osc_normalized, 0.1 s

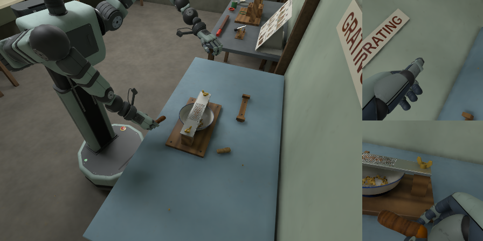R 494 12 74, 6 58 -81, 99 -14 -2, 9, tips 13 25 105, 13 55 105, 5 37 55, -9 35 49. L 560 346 271, 40 -12 -91, -88 24 -42, 0, tips 54 -80 67, 19 -67 88, 4 -71 93, -11 -66 89. Base. Camera 918 -396 751, -38 54 -75, 81 58 1

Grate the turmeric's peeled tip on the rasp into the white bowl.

[0.028, -0.003, 0.072, 0.131, 0.086, -0.001, 1.00, 0.000, 0.000, 0.000, 0.000, 0.000, 0.000, 0.000, 0.000, 0.000, 0.000, 0.000, 0.000, 0.017, -0.086, 0.017, -0.149, 0.036, -0.014, 1.00, 0.000, 0.000, 0.000, 0.000, 0.000, 0.000, 0.000, 0.000, 0.000, 0.000, 0.000, 0.000, 0.000, 0.000, 0.000]
